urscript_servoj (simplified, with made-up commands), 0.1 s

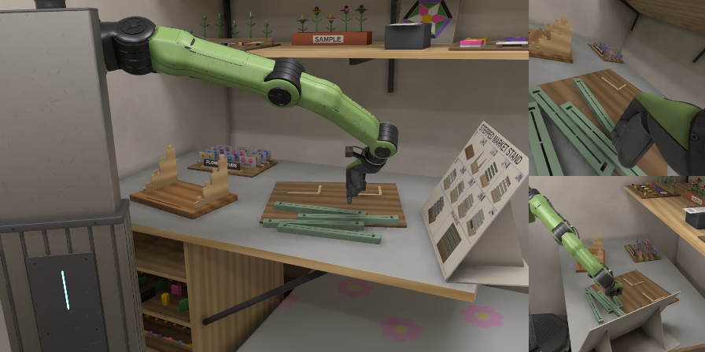R joints -54 71 32 66 76, 114 -687 73, 3 16 -99, 100 0 3, 0, tips 21 44 81, 18 48 125, 6 44 75, -10 40 66. Torso joints 737. Base. Camera -1161 -301 559, 95 -11 -30, -13 -99 -3
servoj([-0.9353, 1.2367, 0.5570, 1.1490, 1.3251])
rq_move(255)
set_thumb([0.021, 0.044, 0.081])
set_index([0.018, 0.048, 0.125])
set_middle([0.006, 0.044, 0.075])
set_ring([-0.010, 0.040, 0.066])
set_torso([0.737])
set_base([0.000, 0.000, 0.0000])

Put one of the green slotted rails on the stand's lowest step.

servoj([-0.8979, 1.2799, 0.6712, 1.1164, 1.3276])
set_thumb([0.021, 0.044, 0.080])
set_index([0.017, 0.048, 0.125])
set_base([0.000, 0.000, 0.0001])
